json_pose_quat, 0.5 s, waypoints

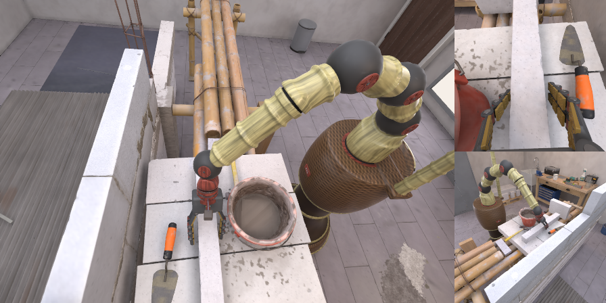R 692 300 124, -2 47 -88, 100 4 0, 83. Camera 731 491 901, -14 -56 -82, -99 7 12
{"arm": {"position": [0.692, 0.300, 0.124], "rotation": [0.173, -0.673, -0.699, -0.168], "gripper": 0.083}}

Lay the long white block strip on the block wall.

{"arm": {"position": [0.692, 0.295, 0.123], "rotation": [0.173, -0.673, -0.699, -0.167], "gripper": 0.051}}
